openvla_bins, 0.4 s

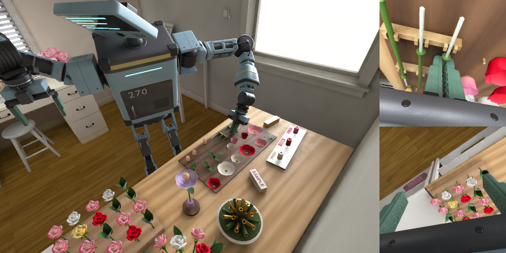R -498 -33 662, 9 77 63, 93 -30 23, 110. L 247 37 1118, -30 90 31, 65 43 -62, 4. Base. Camera 780, -9 -77 -63

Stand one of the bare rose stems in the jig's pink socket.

128 128 128 128 128 128 255 130 105 109 138 133 120 0 128 128 128
